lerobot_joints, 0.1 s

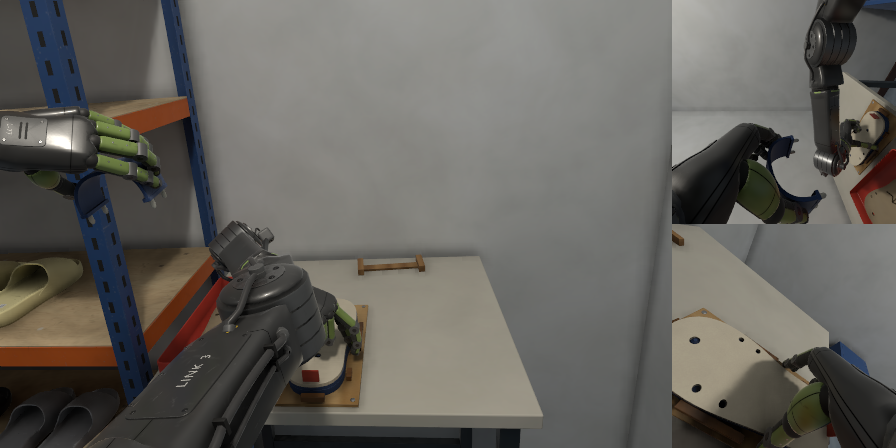R joints 91 0 -100 43 -117 101 -62, 635 -121 832, 3 -2 -100, 24 -97 3, 96, tips 15 -12 123, 23 102 125, 6 107 125, -10 41 66, -21 39 60. L joints 101 33 -53 123 66 -82 0, 438 37 1162, 78 5 -62, -23 95 -20, 83, tips 14 2 124, 21 -97 126, 4 -95 126, -12 -91 122, -27 -92 108. Torso joints 299. Base. Camera -15 -421 1299, 88 34 -33, 33 -94 -8
{"right_j1.pos": 90.6, "right_j2.pos": 0.2, "right_j3.pos": -100.4, "right_j4.pos": 43.0, "right_j5.pos": -116.5, "right_j6.pos": 100.5, "right_j7.pos": -62.1, "right_grip.pos": 100, "right_thumb_x.pos": 15.2, "right_thumb_y.pos": -12.2, "right_thumb_z.pos": 122.7, "right_index_x.pos": 23.3, "right_index_y.pos": 102.4, "right_index_z.pos": 125.4, "right_middle_x.pos": 6.1, "right_middle_y.pos": 106.8, "right_middle_z.pos": 125.3, "right_ring_x.pos": -9.8, "right_ring_y.pos": 40.7, "right_ring_z.pos": 66.4, "right_little_x.pos": -21.2, "right_little_y.pos": 38.9, "right_little_z.pos": 59.7, "left_j1.pos": 101.5, "left_j2.pos": 33.1, "left_j3.pos": -52.6, "left_j4.pos": 122.6, "left_j5.pos": 65.9, "left_j6.pos": -82.4, "left_j7.pos": 0.0, "left_grip.pos": 86, "left_thumb_x.pos": 14.4, "left_thumb_y.pos": 1.8, "left_thumb_z.pos": 124.5, "left_index_x.pos": 21.5, "left_index_y.pos": -97.1, "left_index_z.pos": 125.6, "left_middle_x.pos": 4.0, "left_middle_y.pos": -95.2, "left_middle_z.pos": 125.6, "left_ring_x.pos": -12.3, "left_ring_y.pos": -90.9, "left_ring_z.pos": 121.5, "left_little_x.pos": -27.2, "left_little_y.pos": -92.3, "left_little_z.pos": 107.8, "t1.pos": 298.7, "forward.pos": 0.0, "left.pos": 0.0, "turn_left.pos": 0.0}

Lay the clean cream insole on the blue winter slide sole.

{"right_j1.pos": 91.7, "right_j2.pos": 0.6, "right_j3.pos": -100.1, "right_j4.pos": 43.7, "right_j5.pos": -116.1, "right_j6.pos": 101.4, "right_j7.pos": -62.4, "right_grip.pos": 100, "right_thumb_x.pos": 14.6, "right_thumb_y.pos": -12.1, "right_thumb_z.pos": 122.6, "right_index_x.pos": 23.9, "right_index_y.pos": 106.2, "right_index_z.pos": 123.8, "right_middle_x.pos": 6.1, "right_middle_y.pos": 107.1, "right_middle_z.pos": 125.3, "right_ring_x.pos": -9.8, "right_ring_y.pos": 40.7, "right_ring_z.pos": 65.8, "right_little_x.pos": -20.9, "right_little_y.pos": 38.8, "right_little_z.pos": 59.7, "left_j1.pos": 101.5, "left_j2.pos": 32.9, "left_j3.pos": -52.6, "left_j4.pos": 122.2, "left_j5.pos": 65.7, "left_j6.pos": -82.3, "left_j7.pos": -0.3, "left_grip.pos": 71, "left_thumb_x.pos": 20.0, "left_thumb_y.pos": -60.8, "left_thumb_z.pos": 109.1, "left_index_x.pos": 19.6, "left_index_y.pos": -55.6, "left_index_z.pos": 122.6, "left_middle_x.pos": 4.1, "left_middle_y.pos": -74.9, "left_middle_z.pos": 123.5, "left_ring_x.pos": -12.4, "left_ring_y.pos": -90.7, "left_ring_z.pos": 121.5, "left_little_x.pos": -27.1, "left_little_y.pos": -92.3, "left_little_z.pos": 107.8, "t1.pos": 298.7, "forward.pos": 0.1, "left.pos": -0.1, "turn_left.pos": 0.0}
